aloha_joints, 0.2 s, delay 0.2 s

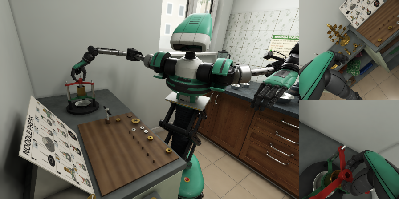R joints 69 104 -55 92 79 -63 30, 426 -645 228, 0 -1 -100, 81 -59 0, 29, tips 15 25 124, 24 68 125, 6 69 125, -10 43 56, -22 41 51. L joints 79 123 -47 121 128 -72 -25, 322 411 321, 1 0 -100, -87 50 -1, 96, tips 15 12 123, 21 -106 124, 4 -106 125, -13 -107 122, -28 -104 102. Torso joints 230. Base. Camera 1003 339 539, -77 -51 -39, -57 82 5
[1.381, 2.142, -0.829, 2.110, 2.238, -1.262, -0.431, 1.00, 0.015, 0.012, 0.123, 0.021, -0.106, 0.124, 0.004, -0.106, 0.125, -0.013, -0.107, 0.122, -0.028, -0.104, 0.102, 1.201, 1.822, -0.963, 1.609, 1.385, -1.099, 0.520, 0.30, 0.015, 0.025, 0.124, 0.024, 0.068, 0.125, 0.006, 0.069, 0.125, -0.010, 0.043, 0.056, -0.022, 0.041, 0.051, 0.230, 0.000, 0.000, 0.000]

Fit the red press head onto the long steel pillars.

[1.382, 2.142, -0.829, 2.110, 2.239, -1.262, -0.431, 1.00, 0.015, 0.012, 0.123, 0.021, -0.106, 0.124, 0.004, -0.106, 0.125, -0.013, -0.107, 0.122, -0.028, -0.104, 0.102, 1.200, 1.820, -0.963, 1.609, 1.384, -1.099, 0.522, 0.42, 0.015, 0.019, 0.124, 0.024, 0.075, 0.125, 0.006, 0.075, 0.125, -0.010, 0.042, 0.057, -0.021, 0.040, 0.053, 0.230, 0.000, 0.000, 0.000]
